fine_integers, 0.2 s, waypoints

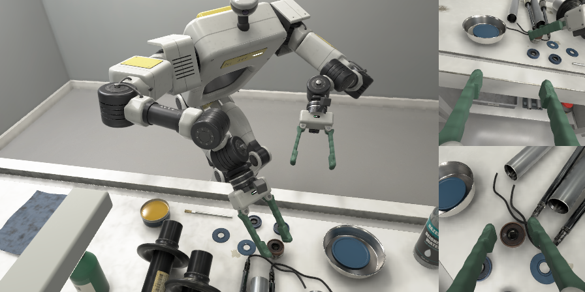R 833 -391 880, 70 4 -71, 5 -100 0, 54. L 705 -137 929, 59 -63 -50, -72 -69 1, 96. Camera 1191 -752 1572, -68 41 -61, 55 83 -5
83324,-39075,88017,-28856,-767,-11853,5403,70473,-13744,92934,22273,-9446,12779,9650

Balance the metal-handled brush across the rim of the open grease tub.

81768,-39410,90174,-28725,-1195,-11823,3403,70474,-13749,92933,22276,-9445,12783,9650
